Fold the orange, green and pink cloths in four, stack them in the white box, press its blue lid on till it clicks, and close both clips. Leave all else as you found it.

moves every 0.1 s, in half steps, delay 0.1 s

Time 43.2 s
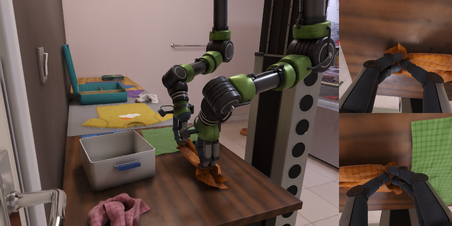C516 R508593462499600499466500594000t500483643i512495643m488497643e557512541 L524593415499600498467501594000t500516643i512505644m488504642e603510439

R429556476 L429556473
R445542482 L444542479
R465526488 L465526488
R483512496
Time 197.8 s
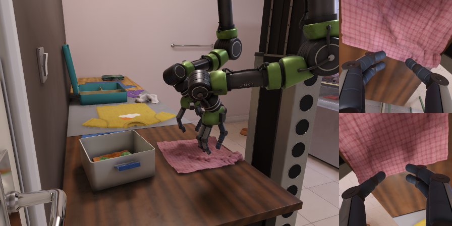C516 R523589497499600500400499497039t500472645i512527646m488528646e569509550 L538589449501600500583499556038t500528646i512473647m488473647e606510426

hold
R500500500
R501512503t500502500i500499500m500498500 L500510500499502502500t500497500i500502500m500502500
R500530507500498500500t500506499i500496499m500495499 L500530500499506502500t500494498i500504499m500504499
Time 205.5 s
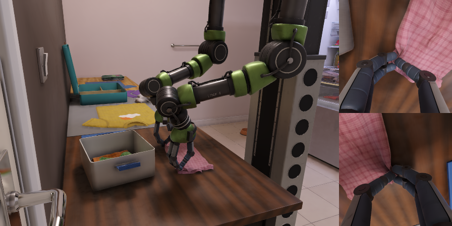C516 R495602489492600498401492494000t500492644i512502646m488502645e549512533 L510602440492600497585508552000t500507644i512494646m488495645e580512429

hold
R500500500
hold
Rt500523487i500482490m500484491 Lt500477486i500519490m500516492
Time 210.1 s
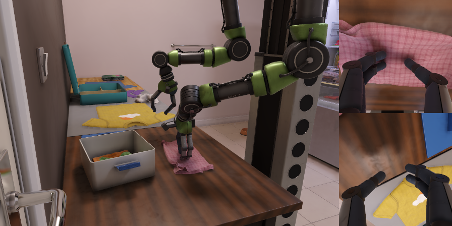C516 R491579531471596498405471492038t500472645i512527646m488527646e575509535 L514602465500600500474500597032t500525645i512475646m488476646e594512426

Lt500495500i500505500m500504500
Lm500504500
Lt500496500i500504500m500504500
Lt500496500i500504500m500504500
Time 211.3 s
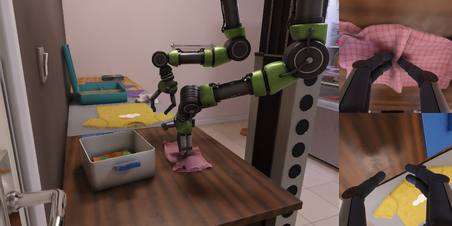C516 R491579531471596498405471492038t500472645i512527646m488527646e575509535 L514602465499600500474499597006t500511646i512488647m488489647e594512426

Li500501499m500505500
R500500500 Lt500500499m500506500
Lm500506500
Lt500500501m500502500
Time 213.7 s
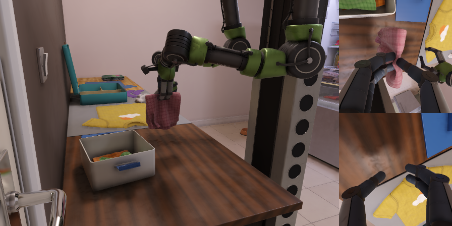C516 R490579531471596498405471492038t500472645i512527646m488527646e575509535 L488547470487591540470458586000t500510644i512493645m488495646e586512429

L352494530500486500500
L353496531501486503500
L352496530501486503500
L354496529501486503500
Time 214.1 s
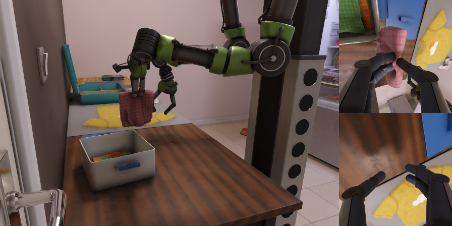C516 R490579531471596498405471492038t500472645i512527646m488527646e575509535 L463547475484591539464458583000t500510644i512493645m488495646e564510431

L359494530499486502500
L377496525499488502500
L402496520499490502500
L436496512
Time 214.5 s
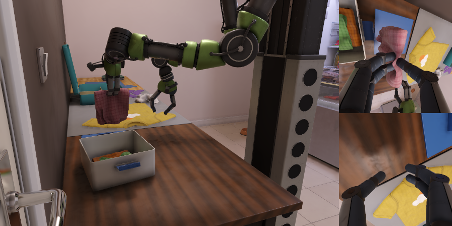C516 R490579531471596498405471492038t500472645i512527646m488527646e575509535 L442547479482591538459458581000t500510644i512493645m488495646e545503434

L467496506501496503500
hold
hold
hold
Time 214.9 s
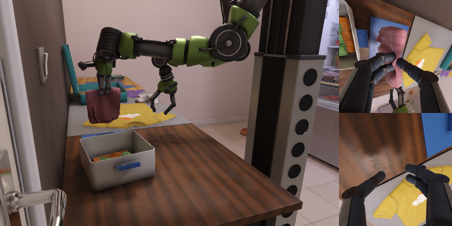C516 R490579531471596498405471492038t500472645i512527646m488527646e575509535 L437546480480591537458458580000t500510644i512493645m488495646e542501434

hold
L503500499
hold
L506500499
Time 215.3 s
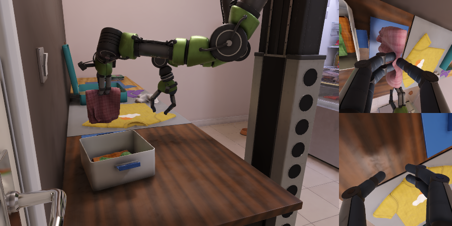C516 R490579531471596498405471492038t500472645i512527646m488527646e575509535 L437546480480591537458458580000t500510644i512493645m488495646e542502434

hold
hold
hold
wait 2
L505520489
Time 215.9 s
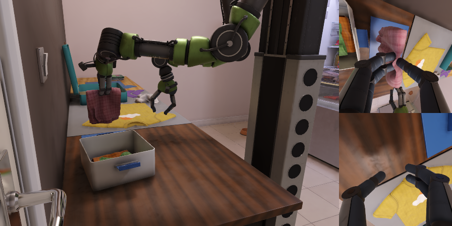C516 R490579531471596498405471492038t500472645i512527646m488527646e575509535 L438547480480591537458458580000t500510644i512493645m488495646e542502434

L510544478
L515570464
L520584453
L524586444
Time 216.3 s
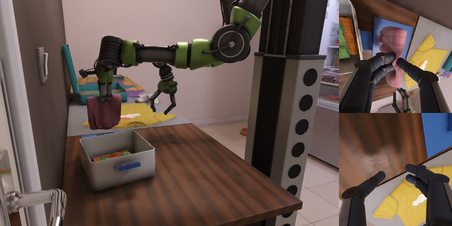C516 R490579531471596498405471492038t500472645i512527646m488527646e575509535 L439554476480591537458458580000t500510644i512493645m488495646e543502433

L527584436
L530576431498498499500
L534568429497500498500
L537556428493500496500
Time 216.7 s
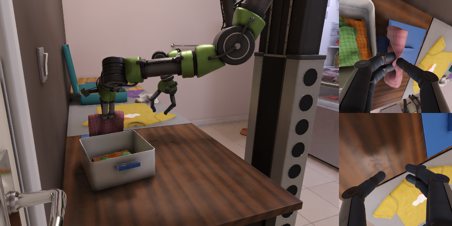C516 R490579531471596498405471492038t500472645i512527646m488527646e575509535 L443569465480591537457458580000t500510644i512493645m488495646e546504429

L539544425491500496500
L542534424487500494500
L542526424486500493500
L542520424484500492500
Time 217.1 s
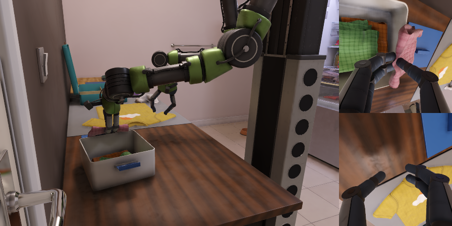C516 R490579531471596498405471492038t500472645i512527646m488527646e575509535 L450576452483593532456464582000t500510644i512493645m488495646e549505426

L542520427484500492500
L540524430479500488500
L537526435474500485500
L533532440466500482500
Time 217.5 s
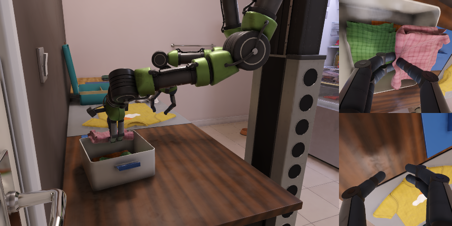C516 R490579531471596498405471492038t500472645i512527646m488527646e575509535 L456580441489597521454476586000t500510644i512493645m488495646e553506425

L530534448461500479500
L526536455459500479500
L521536461457500478500
L517538471455500477500
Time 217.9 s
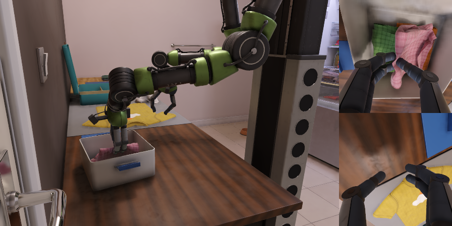C516 R490579531471596498405471492038t500472645i512527646m488527646e575509535 L461586432500600500453500588000t500510644i512492645m488495646e551506425

L512536479455500477500t500475485
L510536485457500478500
L508532488460500480500
L507522493473500486500
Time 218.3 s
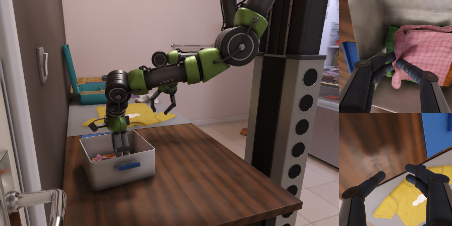C516 R490579531471596498405471492038t500472645i512527646m488527646e575509535 L462592428513596476455527585000t500510644i512492645m488495646e544503428

hold
hold
L503500499
hold
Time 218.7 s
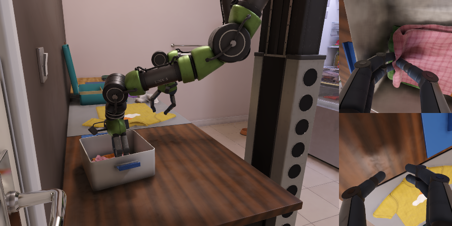C516 R490579531471596498405471492038t500472645i512527646m488527646e575509535 L463593428516594470456534583000t500510644i512492645m488495646e542502429

hold
Rt500502500i500499500m500499500 L500498500t500478487i500517492m500519490
Rt500505499i500496499m500496499 Lt500490495i500506497m500507496
Rt500501500i500499500m500499500 L503496499t500504500i500494500m500493499
R500498500 L503492499t500509502i500490502m500488501
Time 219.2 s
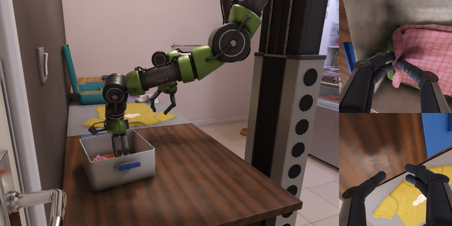C516 R490579531471596498405471492034t500474645i512525646m488526646e575509535 L463593428516594470456534583000t500510644i512492645m488494646e541502429

R488500492501498503500 L501476503502500501500t500511502i500489502m500486501
R474502485499496504500 L497454508503500502500t500508502m500491501
R460506477501494506500 L496430509507500504500t500503500i500497500m500497500
R451508472501492506500 L496412509513498506500
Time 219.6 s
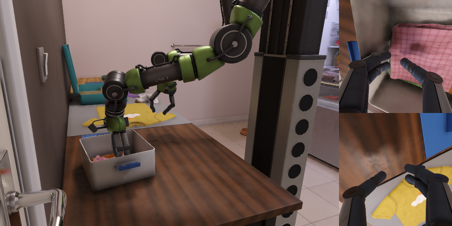C516 R488579529470595498405469491035t500473645i512525646m488526646e573509536 L462589428515594471456533583021t500520646i512482647m488482646e544503429

R440510467499490504500 L502398501522494510500
R430510460499488504500 L507396490532488514500
R421510456501488503500 L514422473539474514500
R418510454501488498500 L518454459544458510500
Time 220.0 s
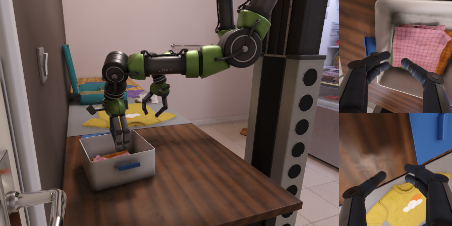C516 R478581524468594496407467486035t500473645i512525646m488526646e562511536 L462573429510598484450519585021t500520645i512482646m488482646e552506427

R414510452502488497500 L521482451546448507500
R413512450502486494500 L522498450547442505500
R411512449501486491500 L523506448545442504500
R410512451502486489500 L523508448544440506500
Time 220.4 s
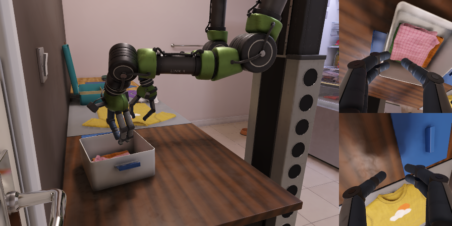C516 R463583516470595495407470479035t500473645i512525646m488526646e545512533 L465570422507599512428497569021t500520645i512482646m488482646e559508422

R412510452502486489500 L525508449544440506500
R415510454502486489500 L525508449544440506500
R419508455502488489500 L526510450544440506500
R423508457502488489500 L526510450544440503500
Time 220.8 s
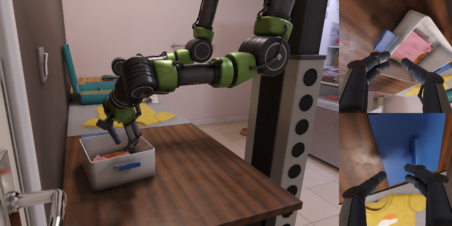C516 R449585509476597494407476471035t500473645i512525646m488526646e526509527 L468572414495593537410480539021t500520645i512482646m488482646e566510421

R431508463501490491500 L525510452544440503500
R442506468500492493500 L524510454543442505500
R454504476502494494500 L524510458538450504500
R463502480501494496500 L521506466531458504500
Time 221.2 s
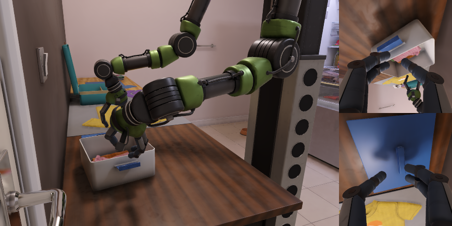C516 R438587502482598494408481466035t500473645i512525646m488526646e510502522 L471573407478581554404473501021t500520645i512482646m488482646e572511421

R477502487 L515504478519472503500
L507500490
R497500498
hold
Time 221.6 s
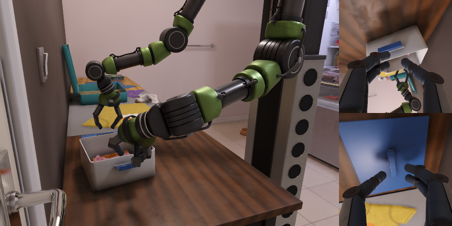C516 R434588500484598494408483464035t500473645i512525646m488526646e505499520 L473574403468574559405473484021t500520645i512482646m488482646e575511422

hold
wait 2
R503498502
L501498503
R505498503
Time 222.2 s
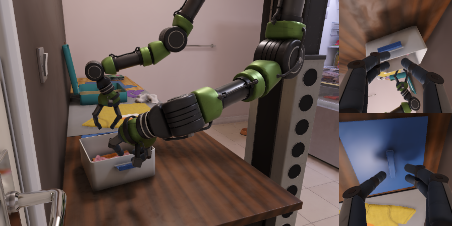C516 R434587500484598494408483464035t500473645i512525646m488526646e505499520 L473574403468574559405473483021t500520645i512482646m488482646e575511422

hold
hold
hold
R502518501t500503500i500497500m500497500
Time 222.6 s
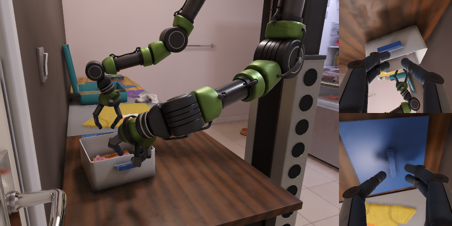C516 R434587500484598494408483464035t500473645i512525646m488526646e505499521 L473574403468574559405473483021t500520645i512482646m488482646e575511422

R500540500t500505499i500496499m500496499
R502552501t500502500i500497500m500498500
R502554501t500506498i500495499m500496499
R502548501t500513496i500490498m500490498
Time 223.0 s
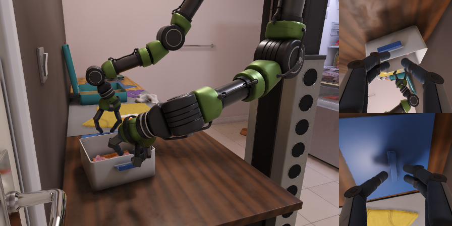C516 R434595500484598494408483464028t500477645i512522646m488523646e500496519 L473574403468574559405473483021t500520645i512482646m488482646e575511422

R503542499t500501500i500499500m500499500
R504528501t500495502i500504501m500502501
Rt500491503
Rt500496502
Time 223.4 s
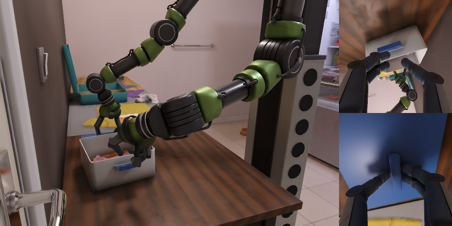C516 R434600500484598494408483464024t500479644i512520646m488521646e495493518 L473574403468574559405473483021t500520645i512482646m488482646e575511422

Rt500497501
hold
R503502502t500496501 L502498501
Rt500495501
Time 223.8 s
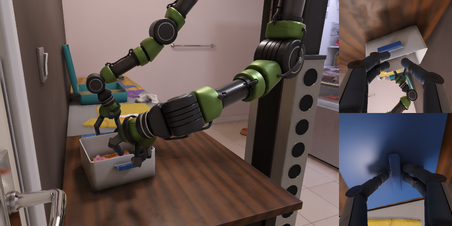C516 R434600500484598494408483464026t500479645i512523646m488522646e494492517 L473574403468574559405473483021t500520645i512482646m488482646e575511422

Rt500495502
Rt500495502
Rt500502501i500496500m500496500 L502510501t500496500i500505500m500505500
Rt500503500 L503532499
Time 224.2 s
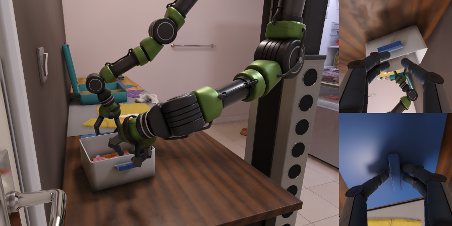C516 R434600500484599494408483464026t500479645i512522646m488521646e494491517 L473574403468574559405473483019t500519645i512482646m488483646e575511422

Rt500504500i500496500m500496500 L502558497t500496500
Rt500503500i500496500m500496500 L503580495t500496500i500505500m500505500
Rt500503501i500496500m500501500 L503586495t500496500i500505500m500505500
Rt500503501i500501500 L505578496t500496500i500505500m500505500
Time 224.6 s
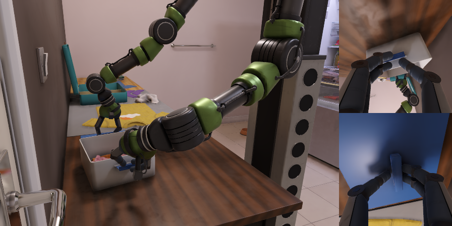C516 R434600500484599494408483464018t500483645i512518647m488519647e494491517 L474585403468574559405473484008t500514645i512488647m488489647e571510419

Rt500503501m500501500 L504556498t500496500i500505500m500505500
Rt500504500 Lt500496500i500505500m500505500
R502492501499500502500t500505500 L502512501t500496500i500505500m500505500
R503472502498500506500t500505500 Lt500496500
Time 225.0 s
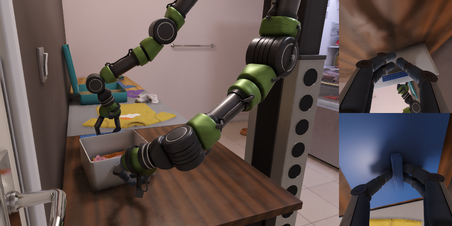C516 R434600500484598494408483464016t500487645i512520647m488520647e494492517 L474592402468574559405473483000t500509645i512494647m488494647e567510416

R503446502495500511500t500501500i500499500 Lt500499500i500501500m500501500
R506416502493500517500t500511495i500490497m500490497 Lt500492496i500507497m500507497
R508394503491500523500t500521488i500482493m500482493 Lt500483491i500515493m500515493
R511380498488498528500t500526484i500477491m500477491 Lt500475484i500521488m500521488
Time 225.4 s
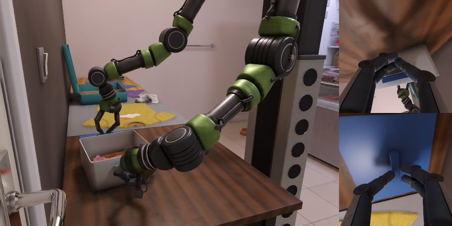C516 R434590500476597491410475465000t500498641i512512644m488512644e510502522 L474592402468574559405473483000t500504644i512498646m488498646e567510416

R513376487487498530500t500494504i500503502m500503502 Lt500481488i500516491m500516491
R524398454488496525500t500491508i500503504m500503504 Lt500488494i500510495m500511495
R535432420489496519500t500492507m500502503 Lt500496498i500504498m500505498
R533466423i500499502m500498502 Lt500502501i500499500m500499500
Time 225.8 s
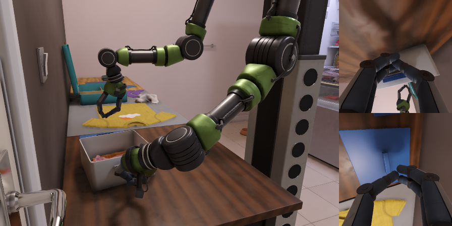C516 R436573494463591484415460465000t500495645i512511646m488511646e524508525 L474592402468574559405473483000t500503643i512499645m488499646e567510416

Ri500496501m500496501 Lt500504501i500498500m500498500
Ri500495500m500495500 Li500499500
R503498495i500494500m500494500 Lm500499500
Rt500508496i500494497m500494497
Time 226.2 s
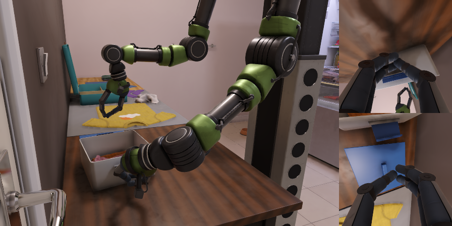C516 R439571488461590483417457465000t500495645i512507647m488507647e526508524 L474592402468574559405473483000t500505643i512497645m488497646e567510416

Rt500517491i500487494m500487494
R498510511502500497500t500512493i500492495m500492495
R490528522505502489500t500497499i500503499m500503499
R479550534509502480500t500483502i500514501m500514501
